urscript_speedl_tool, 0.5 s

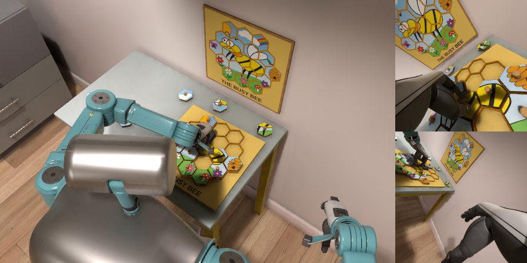R 290 912 350, 0 100 0, 24 0 97, 96, tips 15 -12 123, 21 106 124, 4 106 125. L -32 1062 727, 0 100 0, -37 0 -93, 4, tips 17 -34 124, 16 -61 124, 7 -45 63. Base. Camera 1104, -4 80 60, 100 5 0

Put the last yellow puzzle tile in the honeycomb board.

speedl(in_tool([0.000, 0.000, 0.000, 0.00, 0.00, 0.00]), a=5) # right
rq_move(0) # right
set_thumb([0.000, 0.000, 0.000]) # right
set_index([0.000, 0.000, 0.000]) # right
set_middle([0.000, 0.000, 0.000]) # right
speedl(in_tool([-0.004, -0.001, -0.035, 0.00, 0.00, 0.00]), a=5) # left
rq_move(215) # left
set_thumb([-0.002, 0.011, 0.000]) # left
set_index([-0.004, -0.012, 0.002]) # left
set_middle([0.000, -0.001, 0.012]) # left
set_base([0.000, 0.000, 0.000])
